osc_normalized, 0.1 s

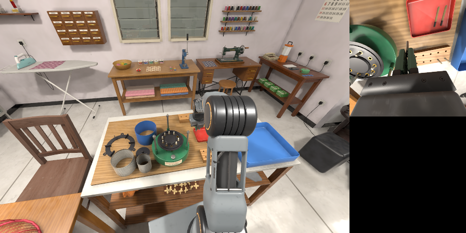R 527 -166 182, 22 -12 -97, -15 -98 9, 6. Base. Camera 20 140 744, 73 -24 -64, -31 -95 0

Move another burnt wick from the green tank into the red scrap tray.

[0.050, -0.130, -0.050, -0.036, -0.061, 0.001, 1.00, 0.000, 0.000, 0.000]
